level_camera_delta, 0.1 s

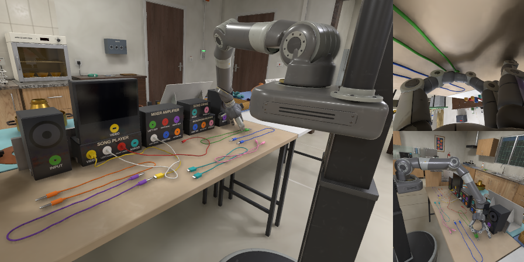R 299 420 1321, 49 86 14, -10 -10 99, 0, tips 0 -18 156, 30 107 171, 0 -2 157, -30 98 175. Base. Camera 437, 1 32 95, 100 -4 0

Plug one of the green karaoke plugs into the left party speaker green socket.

R501479499498500499500t500520488i500501499m500474478r500500500 B500500500
